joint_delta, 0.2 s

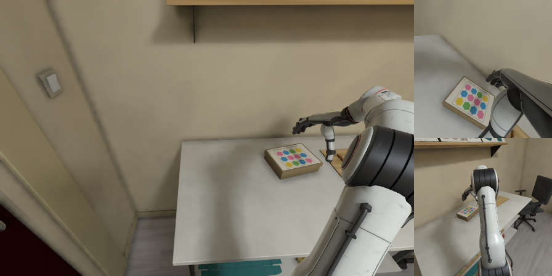R joints 41 27 77 15 70 -85, 635 -331 185, -3 4 -100, 98 22 -2, 136, tips 21 -33 164, 30 166 165, 5 167 166, -18 168 161, -40 164 133. Torso joints 418. Base. Camera 28 150 699, 80 -4 -60, -5 -100 0

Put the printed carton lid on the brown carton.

done
